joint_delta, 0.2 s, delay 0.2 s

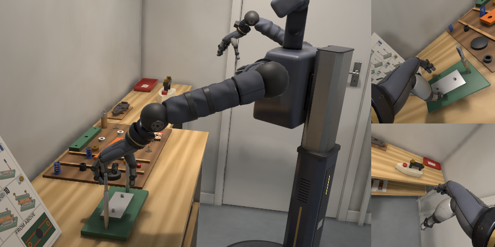R joints 90 65 -61 107 -106 88 -142, 539 -324 279, 0 0 -100, 100 1 0, 96, tips 15 -12 123, 21 106 124, 4 106 125, -13 107 122, -28 104 102. L joints 68 132 -94 85 126 -38 -30, 149 762 108, 0 -1 -100, -86 -52 0, 66, tips 15 -5 124, 24 -86 125, 7 -86 125, -10 -41 61, -22 -40 56. Torso joints 672. Base. Camera -587 1397 621, 59 -74 -33, -77 -64 6

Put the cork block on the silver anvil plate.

L469540608595513440485500t500499500i499499500m500500500r500500503l500500503
